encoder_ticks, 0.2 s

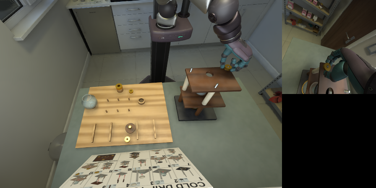R joints 31 42 61 85 -10 46 -47, 577 171 280, 0 -1 -100, 41 91 -1, 23, tips 14 27 124, 23 66 125, 7 64 126, -10 40 66, -22 39 59. Torso joints 763. Base. Camera 957 -191 662, -58 -2 -82, 5 100 -5
2403,2523,2739,3014,1932,2576,1514,23,14,27,124,23,66,125,7,64,126,-10,40,66,-22,39,59,763,0,0,2048

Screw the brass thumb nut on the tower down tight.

2283,2354,2542,3128,1921,2385,1896,8,16,36,122,23,65,125,6,62,124,-10,40,65,-21,39,58,763,0,0,2048
